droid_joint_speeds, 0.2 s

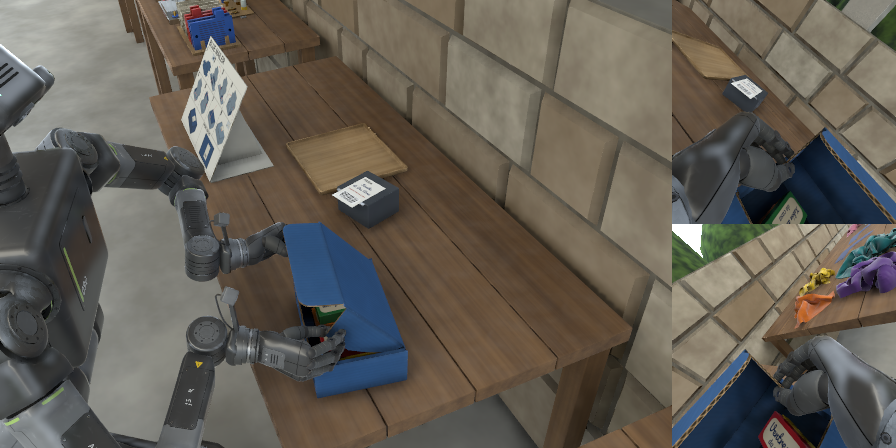R joints 28 29 -66 122 -41 -85 157, 470 -80 149, 85 47 -25, 49 -87 1, 2, tips 14 38 124, 23 56 126, 4 54 126, -13 54 120, -28 53 108. L joints 42 45 -83 128 146 95 -6, 456 161 149, 89 -39 -25, -40 -91 -1, 2, tips 14 -37 124, 21 -55 127, 4 -53 126, -12 -52 121, -28 -49 109. Torso joints 294. Base. Camera 407 -831 973, 8 79 -61, 99 -15 -6

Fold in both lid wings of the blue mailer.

[-0.32, -0.07, 0.14, -0.11, -0.25, 0.14, 0.02, 1.00, 0.000, -0.005, 0.002, 0.000, 0.000, 0.000, 0.000, 0.000, 0.000, 0.000, 0.000, 0.000, 0.000, 0.000, 0.000, -0.15, -0.04, -0.09, -0.12, -0.20, 0.03, 0.17, 1.00, 0.000, 0.000, 0.000, 0.000, 0.000, 0.000, 0.000, 0.000, 0.000, 0.000, 0.000, 0.000, 0.000, 0.000, 0.000, 0.000, 0.000, 0.000, 0.00]
